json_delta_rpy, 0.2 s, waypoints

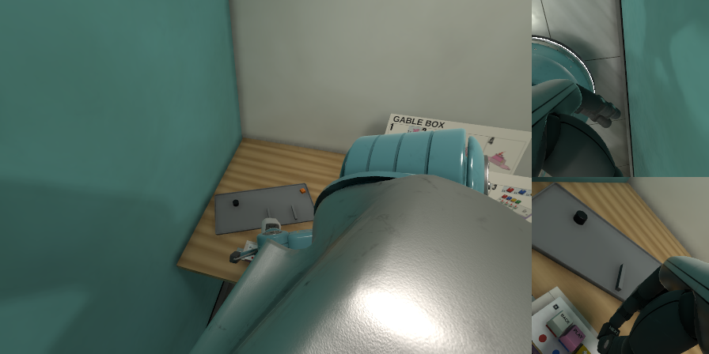R 231 -327 64, 1 0 -100, 47 -88 0, 4, tips 15 34 124, 15 60 126, 7 44 64. L 220 241 -21, 80 -56 -24, 21 -12 97, 96, tips 15 12 123, 21 -106 124, 4 -106 125. Base. Head -58 48. Camera 77 -67 696, 36 -57 -74, -85 -53 0

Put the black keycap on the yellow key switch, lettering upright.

{"right": {"position": {"x": -3.5, "y": 17.8, "z": -5.4}, "rotation": {"roll": -0.3, "pitch": 0.4, "yaw": -9.2}, "grip": 0.00, "thumb": {"thumb_x": 0.5, "thumb_y": 7.9, "thumb_z": -2.0}, "index": {"index_x": 1.0, "index_y": -7.5, "index_z": -2.1}, "middle": {"middle_x": -0.1, "middle_y": -0.1, "middle_z": 0.6}}, "left": {"position": {"x": 0.1, "y": -0.1, "z": 0.0}}, "head": {"pan": 0.2, "tilt": 0.0}}
